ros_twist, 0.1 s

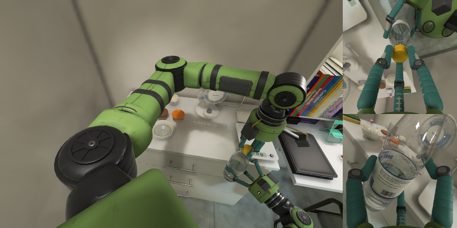R 466 153 113, 4 100 0, 50 -2 86, 83. L 453 141 241, 1 0 -100, -63 -78 0, 31. Camera 97 67 662, 40 58 -71, 82 -57 0

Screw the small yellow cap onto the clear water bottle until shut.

right_twist: {linear: {x: 0.000, y: 0.000, z: 0.000}, angular: {x: 0.00, y: 0.00, z: 0.00}}
right_gripper: {position: 0.075}
left_twist: {linear: {x: -0.007, y: 0.007, z: 0.000}, angular: {x: -0.03, y: 0.01, z: -0.05}}
left_gripper: {position: 0.021}
